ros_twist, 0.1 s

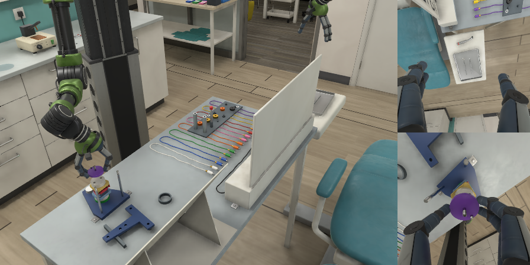R 504 -324 145, 0 0 -100, -25 -97 0, 46, tips 0 -32 145, 12 31 146, -12 32 147. L 472 758 395, -1 0 -100, -99 -10 1, 126, tips 0 75 145, 12 -74 147, -12 -74 147. Base. Camera 1492 -518 909, -71 44 -55, 55 83 -3

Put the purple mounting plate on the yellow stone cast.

right_twist: {linear: {x: 0.000, y: -0.002, z: -0.019}, angular: {x: 0.00, y: 0.00, z: 0.00}}
right_gripper: {position: 0.031}
right_thumb: {thumb_x: 0.000, thumb_y: 0.000, thumb_z: 0.000}
right_index: {index_x: 0.000, index_y: 0.000, index_z: 0.000}
right_middle: {middle_x: 0.000, middle_y: 0.000, middle_z: 0.000}
left_twist: {linear: {x: 0.000, y: 0.000, z: 0.000}, angular: {x: 0.00, y: 0.00, z: 0.00}}
left_gripper: {position: 0.126}
left_thumb: {thumb_x: 0.000, thumb_y: 0.000, thumb_z: 0.000}
left_index: {index_x: 0.000, index_y: 0.000, index_z: 0.000}
left_middle: {middle_x: 0.000, middle_y: 0.000, middle_z: 0.000}
cmd_vel: {linear: {x: 0.000, y: 0.000}, angular: {z: 0.00}}
